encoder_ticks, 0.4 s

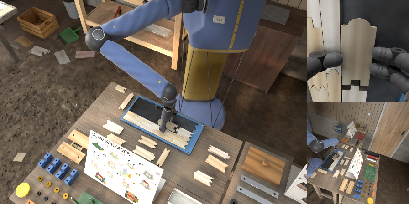R joints 91 55 -120 121 -65 -14 1, 569 -325 29, 0 0 -100, -89 46 0, 44, tips 0 -35 159, 15 31 160, -15 31 160. Torso joints 779. Base. Camera 1330 -368 1326, -58 -3 -81, -4 100 -1
3087,2674,686,3430,1309,1888,2057,44,0,-35,159,15,31,160,-15,31,160,779,0,0,2048

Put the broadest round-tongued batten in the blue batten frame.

3084,2663,690,3425,1309,1889,2063,30,0,-29,157,15,27,158,-15,27,158,779,0,0,2048
